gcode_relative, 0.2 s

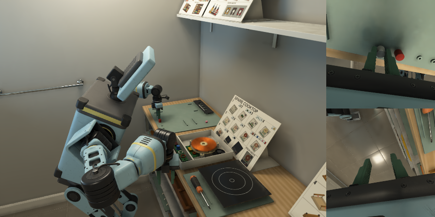R 352 -309 151, -1 1 -100, 100 5 -1, 44. L 273 532 36, 1 0 -100, 32 -95 0, 18. Base. Camera 395 -1115 855, -5 91 -42, 100 3 -4

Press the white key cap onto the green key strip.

T2 G91 G1 X1.5 Y-5.1 Z28.8 A0.0 B0.0 C0.0 S0.4
